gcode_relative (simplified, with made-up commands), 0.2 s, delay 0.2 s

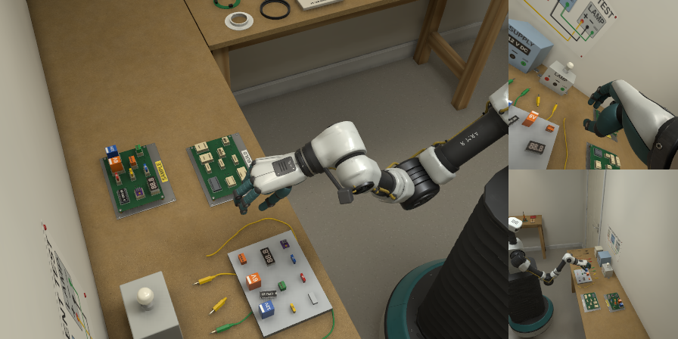R 618 -353 194, 37 -20 -91, 88 -24 41, 30, tips 15 24 124, 23 69 125, 6 69 125, -10 40 66, -21 39 59. Base. Camera 953 172 1140, -33 -51 -80, -84 55 -1

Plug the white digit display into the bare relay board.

G91 G1 X-4.3 Y9.6 Z-35.1 A2.8 B6.6 C1.7 S30.3
